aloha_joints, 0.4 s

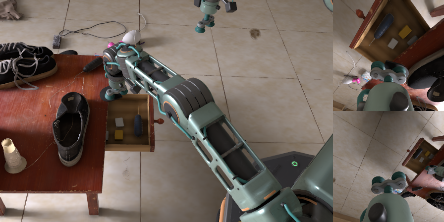R joints 146 -3 15 73 19 -72 -4, 615 -158 541, 0 0 -100, 0 100 0, 40. L joints 109 -10 11 43 8 -58 -12, 745 94 315, 13 -8 -99, 30 95 -4, 0. Torso joints 21. Camera 126 661 1208, 38 -54 -75, -74 -67 10
[1.907, -0.166, 0.193, 0.743, 0.137, -1.015, -0.209, 0.00, 2.544, -0.057, 0.255, 1.270, 0.324, -1.264, -0.067, 1.00, 0.021]

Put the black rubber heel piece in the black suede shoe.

[2.001, -0.043, 0.259, 0.850, 0.215, -0.998, -0.072, 0.00, 2.544, -0.057, 0.255, 1.270, 0.324, -1.264, -0.067, 1.00, 0.021]
